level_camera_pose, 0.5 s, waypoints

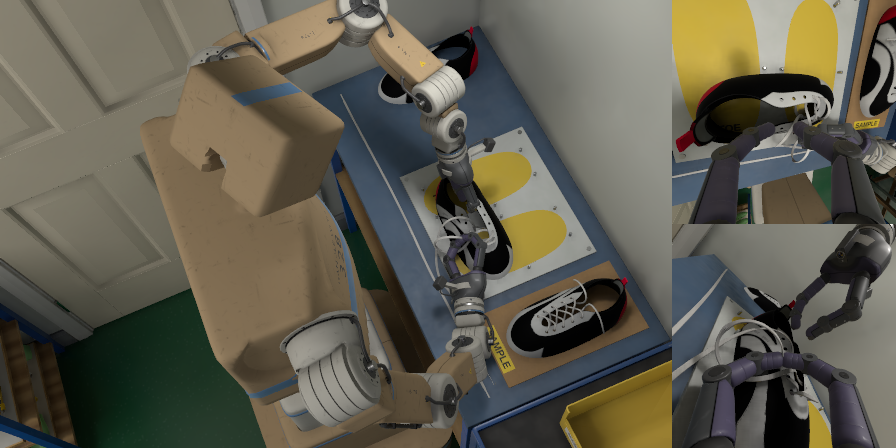R 73 1593 690, 0 -1 100, 68 -73 -1, 0, tips 0 -8 131, 0 4 131. L 80 1554 747, 18 95 -26, 41 -31 -86, 20, tips 0 19 146, 0 -18 147. Base. Camera 1660, -11 90 41, 99 12 0
R518898422500499600568427499000t500500500i500500500 L520889437518595474541469414020t500500500i500500500 B500500500

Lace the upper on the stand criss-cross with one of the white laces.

Rt500506496i500490494 L521890439512595470541467415020
